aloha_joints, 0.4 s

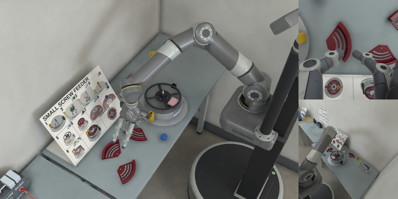R joints -10 46 48 89 -56 72 -44, 502 415 85, -2 2 -100, -2 100 2, 18, tips 0 -22 176, 30 121 160, 0 20 178, -30 120 161. Torso joints 684. Base. Camera -129 1231 1415, 37 -57 -74, -84 -55 0
[-0.181, 0.804, 0.839, 1.555, -0.972, 1.253, -0.771, 0.12, 0.000, -0.022, 0.176, 0.030, 0.121, 0.160, 0.000, 0.020, 0.178, -0.030, 0.120, 0.161, 0.684, 0.000, 0.000, 0.000]

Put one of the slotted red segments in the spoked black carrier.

[-0.203, 0.827, 0.836, 1.545, -1.003, 1.241, -0.849, 0.13, 0.000, -0.022, 0.176, 0.030, 0.125, 0.156, 0.000, 0.020, 0.178, -0.030, 0.122, 0.159, 0.684, 0.000, 0.000, 0.000]
